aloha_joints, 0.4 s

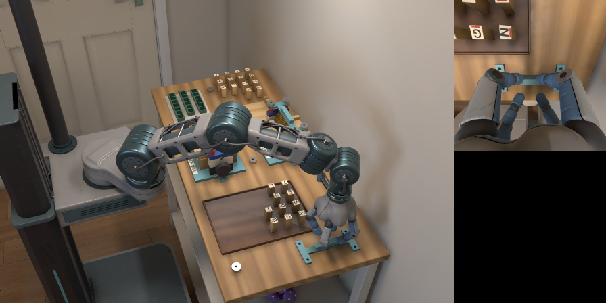R joints 56 -25 54 57 0 69 15, 591 -403 56, 0 0 -100, 69 -72 0, 42, tips 0 -31 157, 30 0 157, 0 30 157, -30 0 158. Torso joints 589. Base. Camera 52 -1112 1141, 24 70 -68, 95 -32 0
[0.980, -0.435, 0.937, 1.002, -0.003, 1.204, 0.263, 0.26, 0.000, -0.031, 0.157, 0.030, 0.000, 0.157, 0.000, 0.030, 0.157, -0.030, 0.000, 0.158, 0.589, 0.000, 0.000, 0.000]

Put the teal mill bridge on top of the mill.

[0.982, -0.440, 0.977, 1.032, -0.002, 1.132, 0.265, 0.15, 0.000, -0.022, 0.157, 0.022, 0.000, 0.157, 0.000, 0.022, 0.157, -0.024, 0.000, 0.157, 0.589, 0.000, 0.000, 0.000]
